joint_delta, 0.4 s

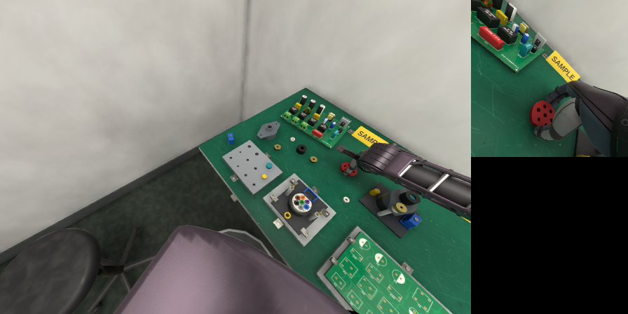R joints 86 44 -109 102 43 -68 94, 552 -182 764, 0 0 -100, 95 -33 0, 44, tips 13 11 105, 20 67 106, 5 68 106, -8 34 54, -18 33 48. Torso joints 549. Base. Camera 111 33 1257, 47 28 -84, 51 -86 0

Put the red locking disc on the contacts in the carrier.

R585524519544583461444485t501511499i499494500m500495499r500500497l501500497
